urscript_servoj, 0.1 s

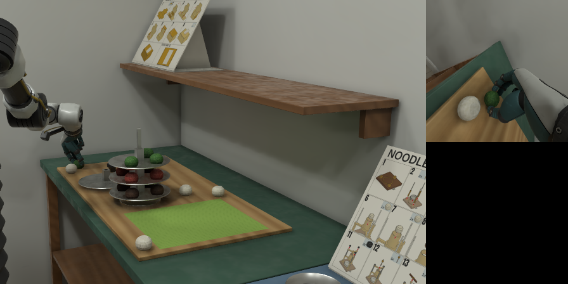R joints 51 -2 34 4 -42 -43, 711 -215 40, 22 -32 -92, 82 57 0, 32, tips 15 22 124, 24 69 125, 6 67 125, -10 40 66, -22 39 59. Torso joints 388. Base. Camera -1231 -612 540, 98 -4 -22, -4 -100 1
servoj([0.8975, -0.0363, 0.5943, 0.0729, -0.7377, -0.7575])
rq_move(171)
set_thumb([0.015, 0.022, 0.124])
set_index([0.024, 0.069, 0.125])
set_middle([0.006, 0.067, 0.125])
set_ring([-0.010, 0.040, 0.066])
set_little([-0.022, 0.039, 0.059])
set_torso([0.388])
set_base([0.000, 0.000, 0.0000])

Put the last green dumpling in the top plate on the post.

servoj([0.8833, -0.0356, 0.6424, 0.0712, -0.7713, -0.7552])
rq_move(214)
set_thumb([0.016, 0.030, 0.123])
set_index([0.024, 0.065, 0.125])
set_middle([0.006, 0.066, 0.125])
set_ring([-0.010, 0.040, 0.063])
set_little([-0.021, 0.039, 0.056])
set_base([0.000, 0.000, 0.0001])
